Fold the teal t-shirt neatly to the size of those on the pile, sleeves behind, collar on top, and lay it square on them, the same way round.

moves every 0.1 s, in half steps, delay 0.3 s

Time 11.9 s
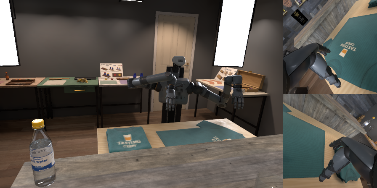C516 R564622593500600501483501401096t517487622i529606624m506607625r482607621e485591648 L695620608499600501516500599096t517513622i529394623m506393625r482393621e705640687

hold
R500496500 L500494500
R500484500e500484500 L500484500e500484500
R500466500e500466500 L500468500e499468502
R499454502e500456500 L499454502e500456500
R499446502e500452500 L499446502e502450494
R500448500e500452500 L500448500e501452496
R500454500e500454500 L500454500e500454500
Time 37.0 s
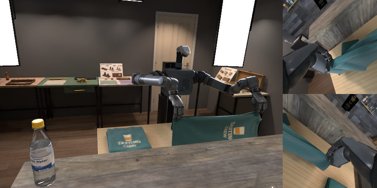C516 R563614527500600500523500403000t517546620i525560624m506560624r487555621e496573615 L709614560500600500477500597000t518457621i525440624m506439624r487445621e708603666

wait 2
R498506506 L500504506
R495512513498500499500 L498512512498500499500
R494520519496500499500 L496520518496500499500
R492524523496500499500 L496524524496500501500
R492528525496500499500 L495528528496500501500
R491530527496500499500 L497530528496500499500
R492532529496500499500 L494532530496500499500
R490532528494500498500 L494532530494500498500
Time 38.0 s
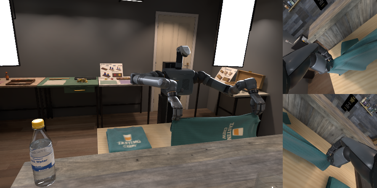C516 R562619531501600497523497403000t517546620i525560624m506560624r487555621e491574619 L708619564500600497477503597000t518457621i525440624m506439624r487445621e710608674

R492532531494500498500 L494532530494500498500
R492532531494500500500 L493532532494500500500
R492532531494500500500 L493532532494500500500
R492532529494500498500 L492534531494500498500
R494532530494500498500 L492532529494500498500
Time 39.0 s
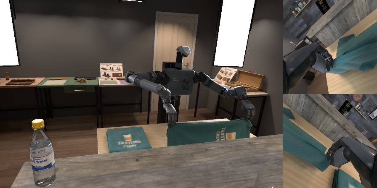C516 R557637546503599486523486404000t517546620i525560624m506560624r487555621e481573631 L705637580503599486477514596000t518457621i525440624m506439624r487445621e710618698

R492530529496500499500 L494530530494500498500
R492530531496500499500 L492528529494500498500
R493530532494500498500 L492530531496500499500
R492528529494500498500r500499500 L494528530496500499500
R492526529494500498500 L494528530494500498500
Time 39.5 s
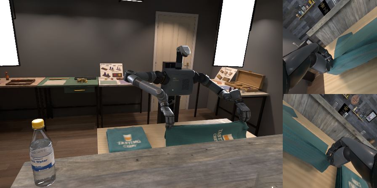C516 R556645554505598481523481405000t517546620i525560624m506560624r487555621e478573635 L703645588505598481477520595000t518457621i525440624m506439624r487445621e707622710

R492526529494500500500 L492528529494500498500
R492528529494500500500 L492528529494500500500m500510496
R494528530 L494526530494500500500
R494526530496500499500 L494526530494500498500
R492524529494500498500 L493526527496500499500
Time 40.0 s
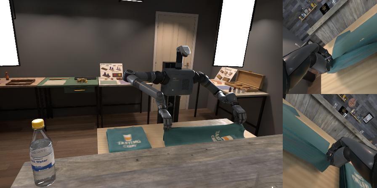C516 R553653563506597475523474406000t517546620i525560624m506560624r487554621e476573639 L701653597506597475478526594000t518456621i525440624m506439624r487445621e702626721

R493522527494500498500 L493524527496500499500r500501500
R495522526494500500500e490520516 L494522525494500498500
R500520523496498501500e485544526 L495518521
R498516518498500499500e480558540 L496514518498500499500e490502511
R497512514498500499500e481570549 L497510514498500499500e489498520
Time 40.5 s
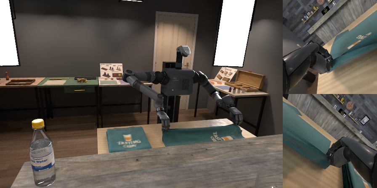C516 R552659570507595471522470407000t517546620i525560624m506560624r487554621e474575642 L699659604507595471478530593000t518456621i525440624m506440624r487445621e695629731

R495512513498500499500e484578560 L497510514496500499500e485500518
R492512516496500499500e489602583 L496512518
R490518524496502499500e499624608 L494518523496500501500
R487520527496502501500e517626618 L493518527496500501500
R488520528494502500500e532608612 L495518528496500499500
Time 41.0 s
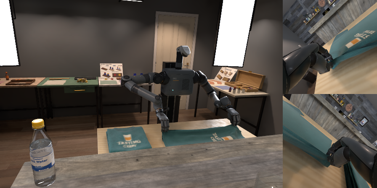C516 R552663574508595469523468408000t517546620i525560624m506560624r487554621e470596657 L698663608508594468478533592000t518456621i525440624m506439624r487446621e692629736

R491520527e537584601 L495518526496500499500
R494518525496500499500e542564588 L495518526496500499500
R494518525496500499500e539546577 L495518526496500499500
R494518525494500500500e538534570 L494518525496500499500
R494516523e533524560 L494516523496500499500
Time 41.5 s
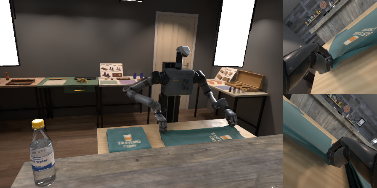C516 R549668582509593465522464409000t517546620i525560624m506560624r487554621e478622685 L696668615508593464478537590000t518456621i525440624m506439624r487446621e684630744

R497512522496500499500e526514547 L497512522496500499500
R496510518e519508536 L498510518
R497508514498500499500e514504526 L497508514498500499500
R497506508e507502515
L499502502
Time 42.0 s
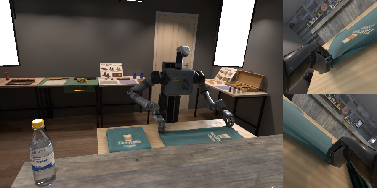C516 R548672587509592461521460411000t517546620i525560624m506560624r487554621e486627700 L695672621509592461479540589000t518456621i525440624m506439624r487446621e677630750

hold
hold
hold
hold
hold
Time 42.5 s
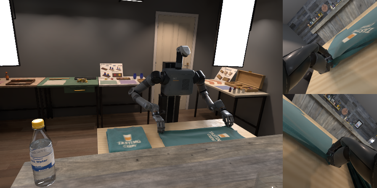C516 R547673588509591461521460411000t517546620i525560624m506560624r487554621e487628701 L695673622510592461479540589000t518456621i525440624m506439624r487446621e676630751

Rt504518491i499483494m500492497 Lt503479490i499517494m500509497
R499500502t503512495i499487496m500494498 Lt502484493i499514495m500507497
Rt502510496i499488496 L499500502t502486495i499513496m500506498
R499500502t501504498i499492497m500497498r500502500 Lt501493497i499509497m500504498r500498500
Rt500494502i500498499m500499499r500505500 Lt500503501i500503499m500502500r500495500
Rt500489503i500501500m500501500r499506500 Lt499509502i500499500m500501500r499494500
Rt500486503i500503500m500503500r499507500 Lt499512502i500497500m500498500r499493500
R499500502t500488502i500505501m500504501 L499500502t499511501i500496500m500496500
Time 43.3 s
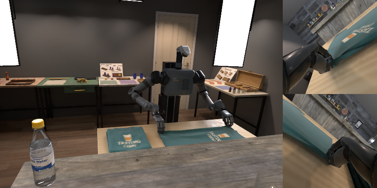C516 R547673589509591461522460411000t517544621i525559624m506559624r487556621e487628702 L694673623510591461479540589002t518459622i525440625m506440624r487444621e675630751

Rt500494500i500503500 Lt500506501m500497500
Lt500501500i500499500
Rt500498500i500503500m500503500r500503500 Lt500501500i500498500m500497500r500497500
Li500498500
R499500502i500502500 Lm500498500
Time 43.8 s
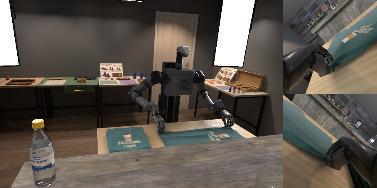C516 R547673589509591461521460411017t517530623i525563624m506563625r486563621e487627702 L694673623510591461479540589017t517470624i525437625m506437625r486437621e675630751

L499500502
Rt500498500i500502500m500503500r500503500 Lt500503500i500497500m500498500r500498500
Lr500498500
Rt500498500i500502500m500502500
hold
Rt500497500i500503500m500502500r500502500 Lt500503500i500497500m500497500r500497500
